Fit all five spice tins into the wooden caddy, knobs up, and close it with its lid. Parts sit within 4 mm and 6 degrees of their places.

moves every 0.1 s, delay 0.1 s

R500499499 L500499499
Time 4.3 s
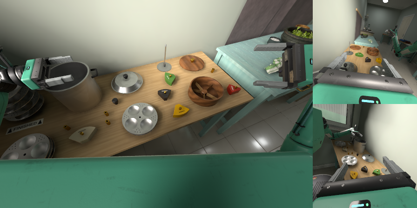C556 R578557325404514524517458589110e628627260 L420569339591507540540501409110e353610237

R500497499 L500497499
R500491499e500491500 L500491499e500491501
R500483499e499483500 L500482499e500483500
R501476498e500477501 L500475498e500477501
R501472498e503475503 L501472498e498475503
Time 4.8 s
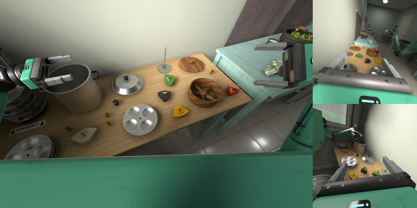C556 R578556325404514524517458589110e628627260 L420569339591507540540501409110e353610237

R500474499e502476502 L501475499e499477502
R500478500e500478501 L500478499e500478501
R500479499e499479500 L500478499e500479501
R500478499e500479500 L500478499e500478501
R500480499e499480499 L500480499e501480500
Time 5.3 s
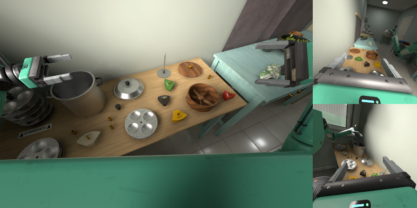C556 R578555325404514524516458589110e629627261 L420567339591507540540501409110e353610237

R500486499e496484497 L500486499e502483498
L500493499
R500498499
hold
hold
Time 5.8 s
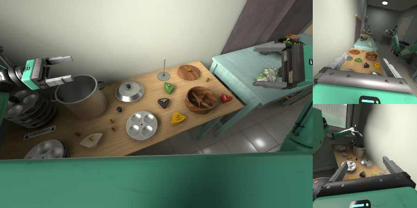C556 R578557326404514524517458589110e628627260 L420569339591507540540501409110e353609237

hold
hold
R500500500
R499503504499501499500
R498506509498503499500e497501504
R496509515496505498500e494503507
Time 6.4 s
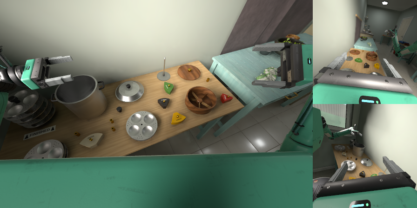C556 R578558327404515525517459590110e628626260 L420569339591507540540501409110e353609237

R494513521495506497500e492503510
R492516525494507496500e491503511
R490520529493508496500e490504513
R486523533492509495500e488504515
R481526537490509495500e484504519
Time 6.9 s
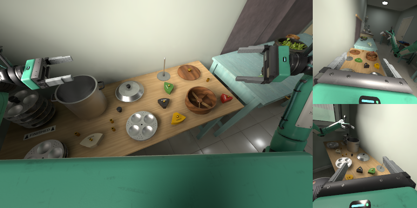C556 R574567340409524534526468591110e624628265 L420569339591507540540501409110e353609237

R473530539488509494500e480504523
R461533538486509494500e476506526
R448532533484507495500e473505528
R436529524483504497500e469504530
R425525514483501498500e466502530
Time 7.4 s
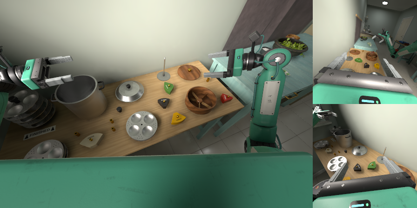C556 R554583360417541538536488592110e613631277 L420569339591507540540501409110e353609236

R417522504482500498500e464501531
R412519494483499497500e462498531
R410517486484498495500e461496531
R410515480486498494500e460493530
R412514473487499493500e459491529
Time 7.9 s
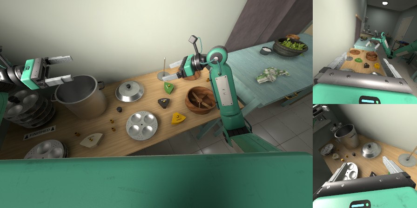C556 R514594360419554524535512593110e594631293 L420569339591507540540501409110e353609236

R416513467490500492500e459489527
R420513462492500491500e459486526
R426514459494501491500e460484524
R433514457497501491500e461483521
R440515455499501491500e462482519
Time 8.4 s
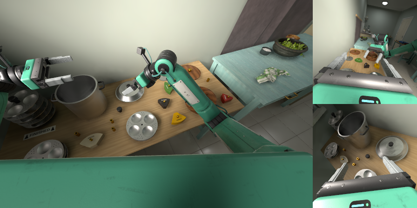C556 R466603342430570513539523589110e573624307 L420569339591507540540501409110e354609236

R447516455501502491500e464482517
R455516456502503492500e466482514
R462516458503503493500e469482512
R469516462504502495500e472482510
R475516466505502496500e475484508
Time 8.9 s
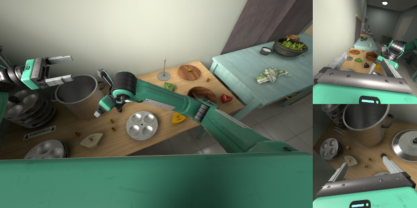C556 R441612320442579518546513588110e555615316 L421569339591507540540501409110e354609236

R480515470505502496500e477485506
R485513474505501497500e480487505
R489511479504501498500e484488504
R492510483504501498500e487491503
R494507488e489492502
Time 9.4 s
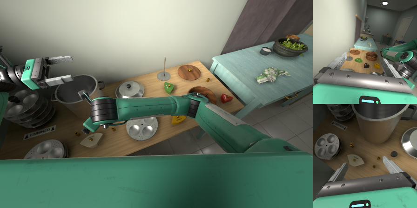C556 R431620307447581527549503587110e544608319 L421569339591507540540501409110e354609236

R497505491502500499500e493495501
R499502495e496497501
R500500497
hold
hold
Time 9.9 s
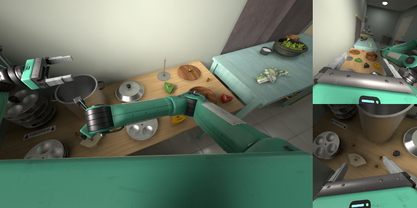C556 R430622304448581529549500587110e541605320 L421569339591507540540501409110e354609236

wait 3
R502498498
hold
hold
R500500498500500500460
R492507494500499500460
R483517488500497500460
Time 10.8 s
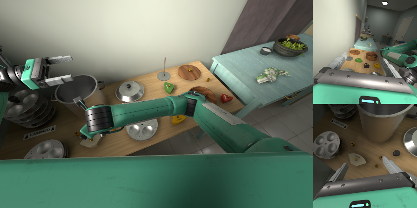C556 R430622304448581529549500587098e541605320 L421569339591507540540501409110e354609236

R477527483500496500460
R475533481500496500472
R479531484501496501500
R486523489500497501500
R495512495
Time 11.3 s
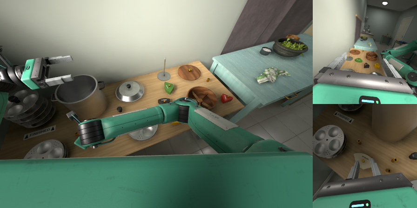C556 R419636296447581526544500590034e533610314 L421569339591507540540501409110e354609237

R500503498500499500500
hold
R501499499
R500501499
R496508500
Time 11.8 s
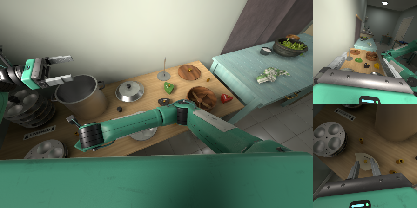C556 R417639295446581525542500591034e532611313 L421569339591507540540501409110e354609237

R493515502
R493520502
R495521501
R498517500
R500510500
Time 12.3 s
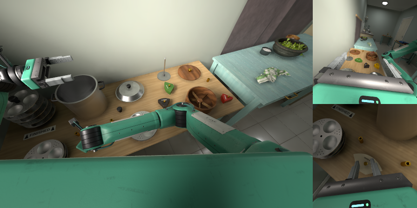C556 R414647296446581525542500591034e531614311 L421569339591507540540501409110e354609237

R501504499
hold
hold
R501499499500500500466
hold
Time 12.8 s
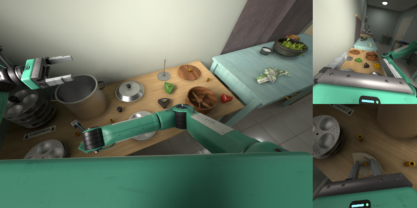C556 R414650296446581525542500591034e531615310 L421569339591507540540501409110e354609237

hold
hold
hold
hold
R503489501
R509478503500497500500
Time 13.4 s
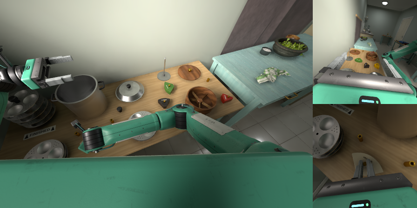C556 R414650296446581525542500591012e531615310 L421569339591507540540501409110e354609237

R526470510500490500500
R543469516500483501500
R554473521500480501500
R558480522500480500500
R559485522500480500500
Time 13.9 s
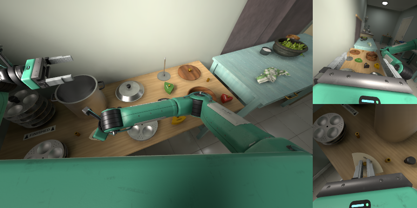C556 R432636304442580512519500598012e549607320 L421569339591507540540501409110e354609236

R560488522499481500500
R561489523499481500500e568471507
R562491523500481500500e566471501
R562492523500482500500
R562493523500482500500
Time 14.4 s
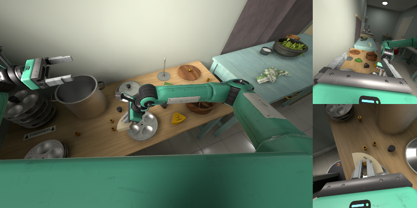C556 R463631316442581491485500599012e585593326 L420569339591507540540501409110e354609236

R561494524500482501500
R562495524499482501500
R563496524499483500500
R563497524500483500500
R563498524500482500500
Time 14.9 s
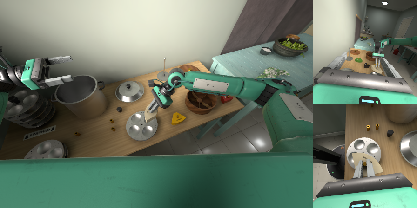C556 R495629328447580473455500589012e612585318 L420569339591507540540501409110e353609236

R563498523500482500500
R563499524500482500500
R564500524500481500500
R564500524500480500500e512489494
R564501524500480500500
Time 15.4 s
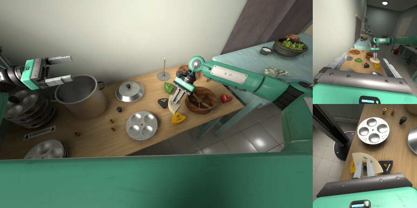C556 R528628341459580457428500570012e625582309 L420569339591507540540501409110e353609236

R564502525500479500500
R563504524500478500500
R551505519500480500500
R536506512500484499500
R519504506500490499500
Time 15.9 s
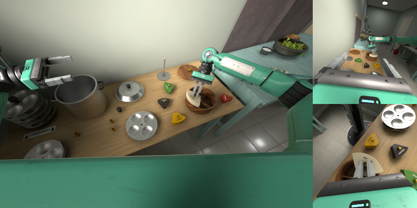C556 R557630352476580445408499540012e627578308 L420569339591507540540501409110e353609236

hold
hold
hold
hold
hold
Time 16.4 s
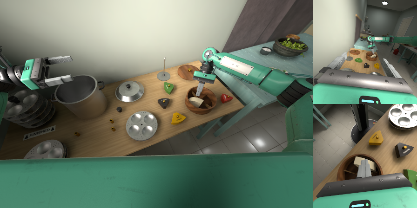C556 R561631353480580444406500534000e627577309 L420569339591507540540501409110e353609236

R501500501503508499528
R501500503506516497500
R503501505509523495500
R504501507510527493500
R505502508510530492500
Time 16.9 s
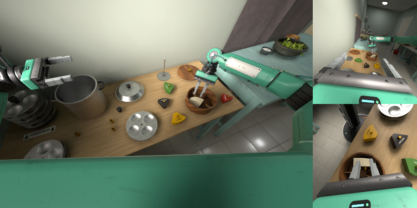C556 R561632355472586458418501557028e631577305 L420569339591507540540501409110e353609236

R505502508510530491500
R505503507509529490500
R506503507507529489500
R507503506505530489500
R507503506505530488500
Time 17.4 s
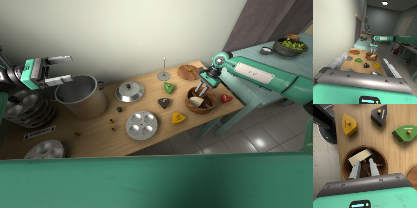C556 R564633360474596488459501591028e639574297 L420569339591507540540501409110e353609236

R508504505503529487500
R508504505502529487500e496494507
R508504504501530487500
R508504503499530487500
R508504502497530487500
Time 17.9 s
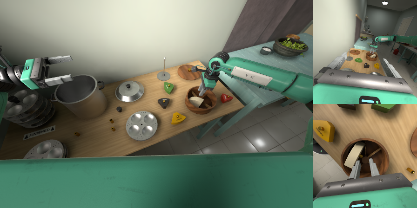C556 R568635363494600501512500599028e639571298 L420569339591507540540501409110e353609236

R508504502496529487500
R507504501495529488500
R506505499494529489500
R506505498493529489500
R505505498492530490500
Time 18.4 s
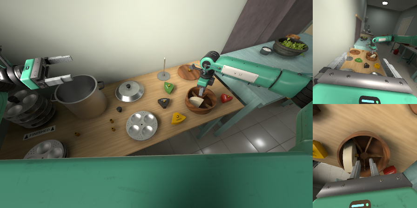C556 R571638363513598489562501578028e632572305 L420569339591507540540501409110e353609236

R504504499491530491500
R504504498490529492500
R503504498489529494500
R502504498488529495500
R501505497488529496500e487505509
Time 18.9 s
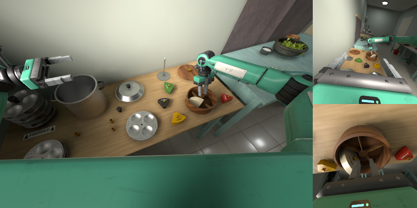C556 R573641363513592463594500534028e625575311 L420569339591507540540501409110e353609236

R500505497488529497500e490499508
R499504498488529499500e492500506
R498504499488529501500
R498504499488530502500
R497505499488530503500
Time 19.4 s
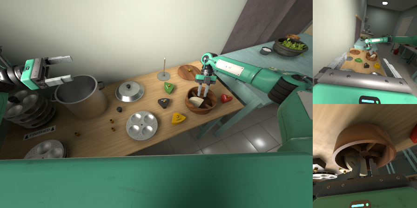C556 R573644362488580441598500481028e621578314 L420569339591507540540501409110e353609236

R496504500488529505500
R496504500489528506500
R497502500491523505500
R498501500494517504500
R498500500497509502500
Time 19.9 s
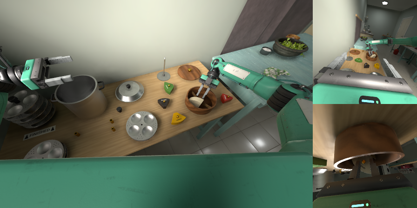C556 R571646363455567440580500440028e623585310 L420569339591507540540501409110e353609236

hold
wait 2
R501499499
R500499498
R497501496501500501500
R494503493
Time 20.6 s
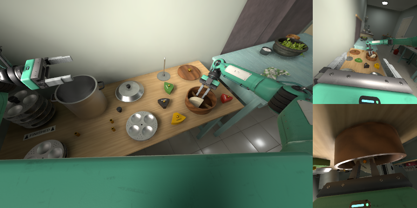C556 R570646363449564443575500433028e624586309 L420569339591507540540501409110e353609236

R492504490
R490504489
R492504490
R495503493
R498501496
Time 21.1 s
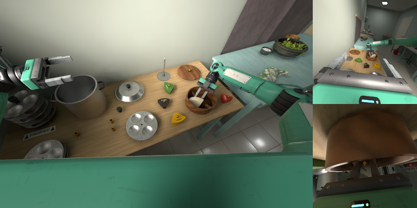C556 R566649359449564443575500433028e626587306 L420569339591507540540501409110e353609236

hold
hold
R500499499500500500472
hold
hold
hold
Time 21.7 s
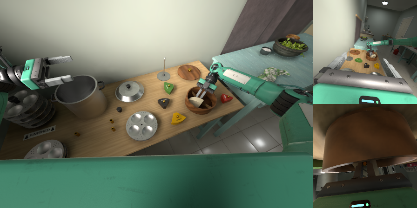C556 R565649358449564443575500433012e626587306 L420569339591507540540501409110e353609236

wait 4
R499499500
hold
hold
R500492499
R501484499502500499500
R502475499506498496500
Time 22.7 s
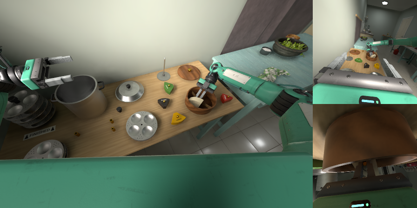C556 R565648358449564443575500434012e626587306 L420569339591507540540501409110e353609236

R503471499510497492500
R501473500516495487500
R500479499521492484500
R499484499523491483500
R498487499523491484500
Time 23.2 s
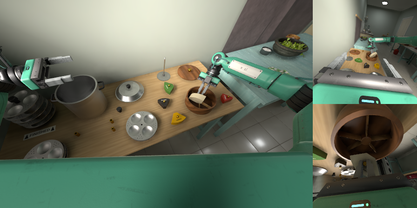C556 R566636358467584456580501440012e633576304 L420569339591507540540501409110e353609236

R498490498524492485500
R498491498525492485500
R498493497525491486500
R496493497526491487500
R497496497526491488500e504494496
